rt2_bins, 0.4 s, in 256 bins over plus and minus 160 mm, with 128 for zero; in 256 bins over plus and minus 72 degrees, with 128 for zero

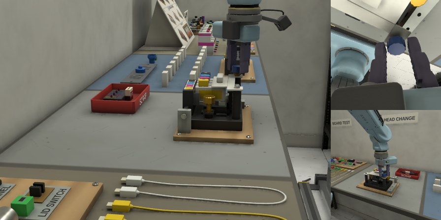R 385 -22 960, 0 0 -100, 64 -76 0, 27. Base. Camera 406 961 1141, 13 -95 -27, -99 -14 -1

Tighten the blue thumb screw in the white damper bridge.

0 126 121 128 128 128 200 159 128 128 128
